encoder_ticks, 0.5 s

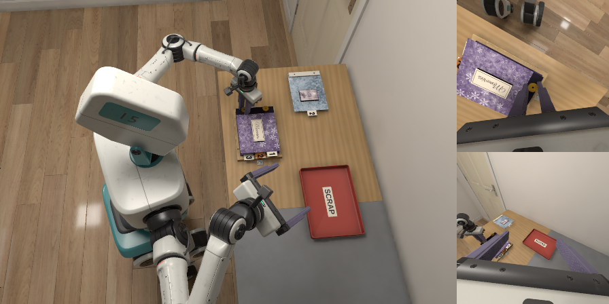R joints 26 116 30 122 -59 69 38, 385 -267 1273, 77 25 -58, 21 -97 -13, 128. L joints 79 44 -76 96 -98 97 -110, 488 224 866, 0 0 -100, -33 94 0, 25. Torso joints 309. Base. Camera 108 -504 2193, 17 39 -91, 93 -37 1
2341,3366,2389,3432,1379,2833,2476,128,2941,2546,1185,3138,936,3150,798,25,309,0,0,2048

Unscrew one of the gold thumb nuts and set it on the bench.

2341,3366,2389,3431,1379,2833,2476,128,2919,2541,1217,3137,921,3168,1500,0,309,0,0,2048
